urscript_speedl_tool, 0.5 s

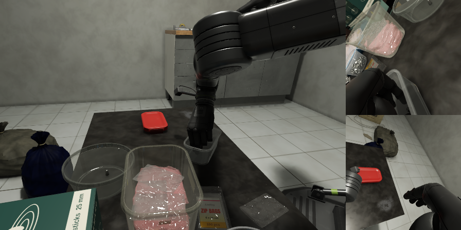R 240 27 740, 0 100 0, -84 0 53, 96, tips 15 -12 123, 21 106 124, 4 106 125, -13 107 122, -28 104 102. L 90 350 557, 16 99 -7, 43 0 90, 7, tips 15 -31 124, 15 -63 125, 6 -44 73, -10 -41 65, -22 -39 58. Camera 875, 1 39 92, 100 -2 0

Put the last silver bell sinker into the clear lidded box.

speedl(in_tool([0.000, 0.000, 0.000, 0.00, 0.00, 0.00]), a=5) # right
rq_move(0) # right
set_thumb([0.000, 0.000, 0.000]) # right
set_index([0.000, 0.000, 0.000]) # right
set_middle([0.000, 0.000, 0.000]) # right
set_ring([0.000, 0.000, 0.000]) # right
set_little([0.000, 0.000, 0.000]) # right
speedl(in_tool([-0.012, -0.001, -0.069, 0.00, 0.00, 0.00]), a=5) # left
rq_move(233) # left
set_thumb([0.000, 0.000, 0.000]) # left
set_index([0.000, 0.000, 0.000]) # left
set_middle([0.000, 0.000, 0.000]) # left
set_ring([0.000, 0.002, 0.000]) # left
set_little([0.000, 0.000, 0.000]) # left
